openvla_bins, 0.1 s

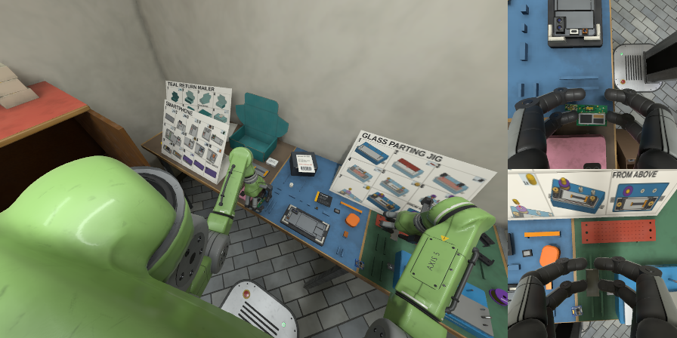R 496 210 590, 21 41 89, 83 40 -38, 8, tips 18 -14 129, 18 10 128, -18 15 131, -18 -15 131. L 39 154 744, 33 77 55, -58 62 -52, 24, tips 18 23 130, 18 -17 129, -18 -28 131, -18 28 131. Base. Camera 696, 0 -65 -76

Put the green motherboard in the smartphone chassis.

128 128 128 128 128 128 15 128 128 128 128 128 128 128 128 128 128 128 128 128 127 126 128 128 128 48 128 128 128 128 128 128 128 128 128 128 128 128 128 128 128
